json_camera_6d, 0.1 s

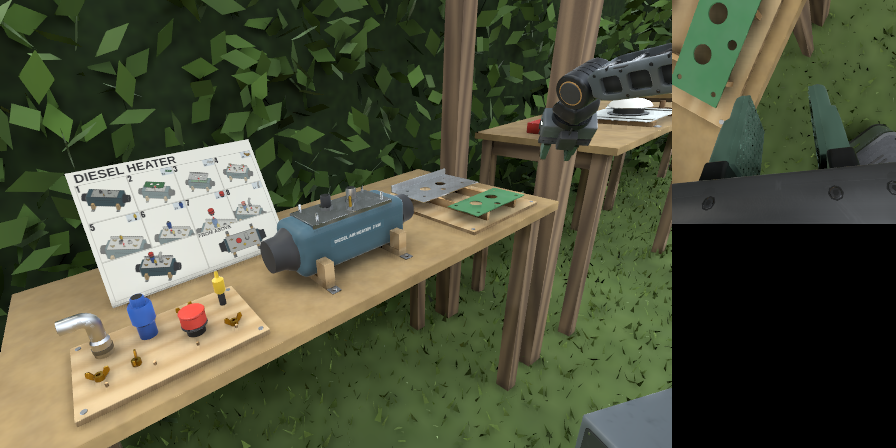R 500 -167 848, 21 48 85, 94 13 -31, 37. Base. Camera 429, -8 -91 -40
{"arm": {"position": [0.500, -0.167, 0.848], "rotation": [0.259, -0.866, 0.427, 0.943, 0.130, -0.307], "gripper": 0.037}, "base": [0.000, 0.000, 0.000]}

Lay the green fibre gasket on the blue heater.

{"arm": {"position": [0.493, -0.141, 0.877], "rotation": [0.401, -0.879, 0.258, 0.909, 0.345, -0.235], "gripper": 0.018}, "base": [0.000, 0.000, 0.000]}
